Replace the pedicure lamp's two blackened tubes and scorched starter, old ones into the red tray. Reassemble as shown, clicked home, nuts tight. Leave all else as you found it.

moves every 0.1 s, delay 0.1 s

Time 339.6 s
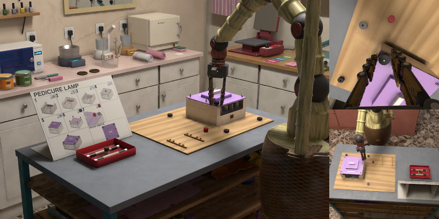C519 R560682819500600500400500507035e605545751

R501499499500439499500
R500499499500439500500
R501498499500439500500
R501498499500439500500
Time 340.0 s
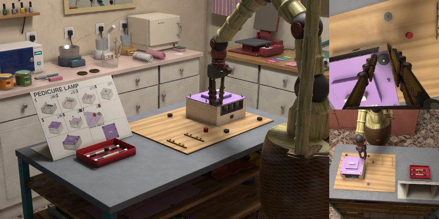C519 R560682819500600500430500429035e605545751

R501498499501439499500
R500499499501439499500
R500498499501439500500
R501498499500440500500
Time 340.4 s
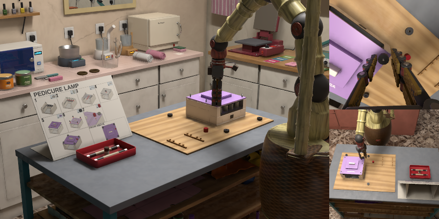C519 R560682819500600500508500400035e605545751

R501498499500440500500
R501499499501439499500
R500498500501439499500
R500498499500441500500
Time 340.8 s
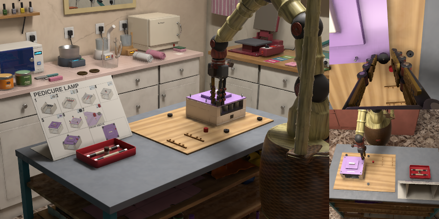C519 R560682819500600500580500440035e605545751

R500498499500451500500
R501499499500464500483
R501498499501480500500
hold
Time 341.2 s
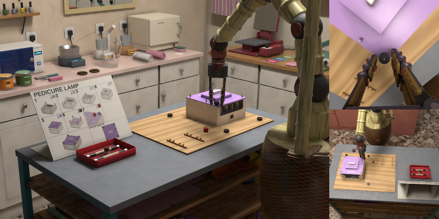C519 R560682819500600500600500495035e605545751

R501498499500499500500
hold
hold
hold
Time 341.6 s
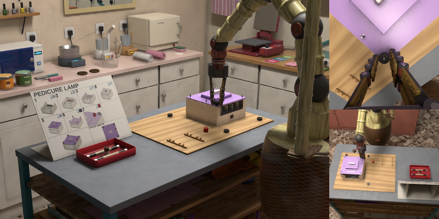C519 R560682819500600500600500502026e605545751

hold
R501499499500502500500
R501499499500512500500
R501499499500525500500
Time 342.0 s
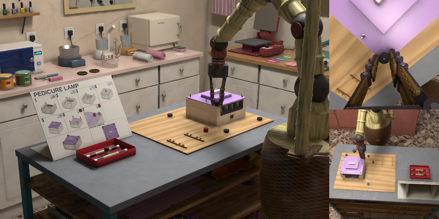C519 R560682819500600500600500499025e605545751

R501499499500541500504
R501499499500553501500
R501499499500559501500
R501499499500561501500
